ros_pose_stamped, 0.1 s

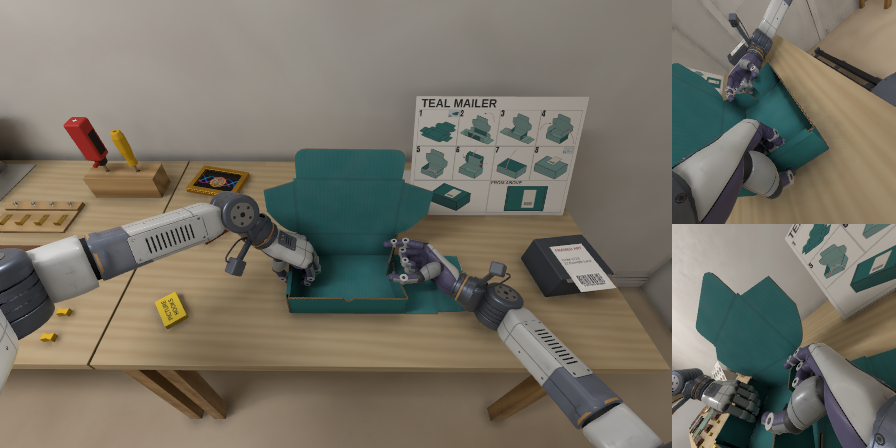R 540 -119 75, -1 100 -4, 100 1 -1, 49, tips 19 4 124, 15 92 126, 6 43 74, -10 40 66, -21 39 59. L 521 91 29, 0 6 -100, 0 100 6, 18, tips 16 -33 123, 21 -65 124, 4 -66 124, -12 -66 120, -27 -68 109. Base. Head 0 48. Camera 126 1 651, 67 0 -74, 0 -100 0
right_pose: {position: {x: 0.5398, y: -0.1188, z: 0.0752}, orientation: {x: -0.509, y: -0.509, z: -0.487, w: 0.495}}
right_gripper: {position: 0.0490}
right_thumb: {thumb_x: 0.0186, thumb_y: 0.0036, thumb_z: 0.1239}
right_index: {index_x: 0.0154, index_y: 0.0920, index_z: 0.1256}
right_middle: {middle_x: 0.0063, middle_y: 0.0433, middle_z: 0.0740}
right_ring: {ring_x: -0.0100, ring_y: 0.0401, ring_z: 0.0657}
right_little: {little_x: -0.0213, little_y: 0.0395, little_z: 0.0592}
left_pose: {position: {x: 0.5211, y: 0.0914, z: 0.0290}, orientation: {x: 0.000, y: 1.000, z: 0.029, w: 0.001}}
left_gripper: {position: 0.0175}
left_thumb: {thumb_x: 0.0157, thumb_y: -0.0332, thumb_z: 0.1225}
left_index: {index_x: 0.0212, index_y: -0.0654, index_z: 0.1245}
left_middle: {middle_x: 0.0044, middle_y: -0.0661, middle_z: 0.1240}
left_ring: {ring_x: -0.0124, ring_y: -0.0664, ring_z: 0.1203}
left_little: {little_x: -0.0273, little_y: -0.0679, little_z: 0.1090}
base: {forward: 0.0000, left: 0.0000, turn_left: 0.000}
head: {pan: 0.002, tilt: 0.838}

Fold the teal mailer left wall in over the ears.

right_pose: {position: {x: 0.5403, y: -0.1203, z: 0.0640}, orientation: {x: -0.516, y: -0.502, z: -0.481, w: 0.500}}
right_gripper: {position: 0.0518}
right_thumb: {thumb_x: 0.0139, thumb_y: 0.0025, thumb_z: 0.1237}
right_index: {index_x: 0.0084, index_y: 0.0940, index_z: 0.1235}
right_ring: {ring_x: -0.0101, ring_y: 0.0404, ring_z: 0.0662}
right_little: {little_x: -0.0211, little_y: 0.0394, little_z: 0.0600}
left_pose: {position: {x: 0.5221, y: 0.0922, z: 0.0300}, orientation: {x: 0.000, y: 1.000, z: -0.005, w: 0.001}}
left_gripper: {position: 0.0000}
left_thumb: {thumb_x: 0.0187, thumb_y: -0.0587, thumb_z: 0.1119}
left_index: {index_x: 0.0201, index_y: -0.0490, index_z: 0.1196}
left_middle: {middle_x: 0.0044, middle_y: -0.0586, middle_z: 0.1222}
left_ring: {ring_x: -0.0124, ring_y: -0.0644, ring_z: 0.1203}
left_little: {little_x: -0.0273, little_y: -0.0646, little_z: 0.1090}
base: {forward: 0.0000, left: 0.0001, turn_left: 0.000}
